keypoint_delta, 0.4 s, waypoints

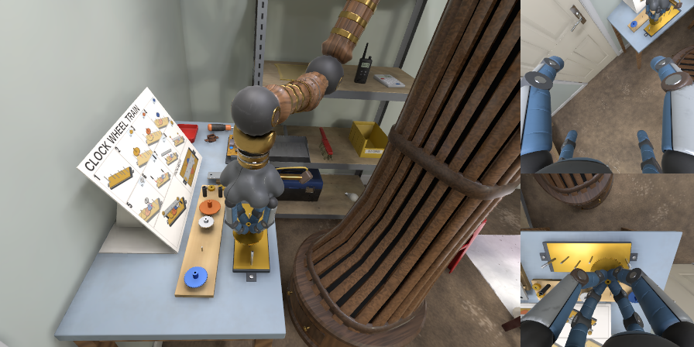R 3 470 412, 0 100 1, -68 0 -73, 6, tips 0 -11 179, 12 0 179, 0 15 179, -13 0 178. L 316 -7 -10, -51 86 -2, -8 -2 100, 195, tips 0 110 179, 110 0 179, 0 -110 179, -110 0 179. Camera 575, 4 61 79, 100 -6 0

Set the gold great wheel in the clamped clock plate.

R504505501496500496505500505t500510494i486502492m500483491r513500492 L500500500501500500501500500
